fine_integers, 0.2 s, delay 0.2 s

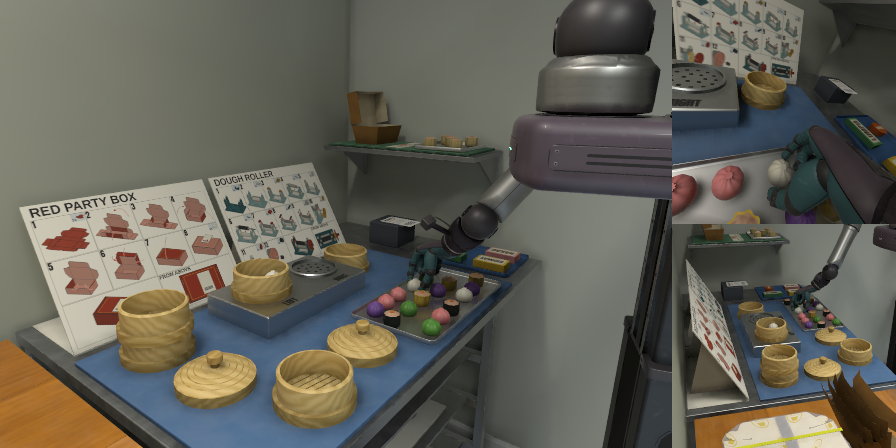R 350 -334 34, 29 14 -95, 59 -80 6, 28, tips 15 17 124, 16 76 125, 6 44 74, -10 40 66, -22 39 59. Base. Camera 145 738 471, 35 -90 -26, -93 -36 1
34965,-33441,3396,-28962,-9725,-5078,2791,1498,1710,12446,1551,7617,12505,593,4384,7381,-956,3985,6567,-2154,3871,5918,0,0,0

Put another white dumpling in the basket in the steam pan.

34964,-33452,3396,-28964,-9722,-5083,1730,1507,2483,12451,1490,6946,12511,593,4387,7395,-959,3976,6566,-2136,3873,5925,0,0,0
